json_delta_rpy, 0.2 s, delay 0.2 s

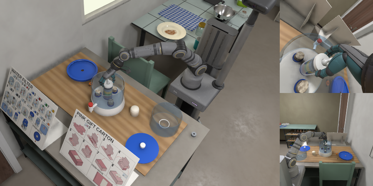R 545 -345 196, -1 -3 -100, 94 -35 0, 58, tips 13 2 104, 20 72 105, 6 72 105. Base. Camera 1317 350 1317, -57 -34 -75, -61 78 11

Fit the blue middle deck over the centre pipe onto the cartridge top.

{"arm": {"position": {"x": -15.1, "y": -24.8, "z": 14.8}, "rotation": {"roll": -0.8, "pitch": -2.7, "yaw": -2.8}, "grip": 0.86, "thumb": {"thumb_x": 0.0, "thumb_y": -0.1, "thumb_z": 0.0}, "index": {"index_x": 0.0, "index_y": 2.3, "index_z": 0.0}, "middle": {"middle_x": 0.0, "middle_y": 2.3, "middle_z": 0.0}}}
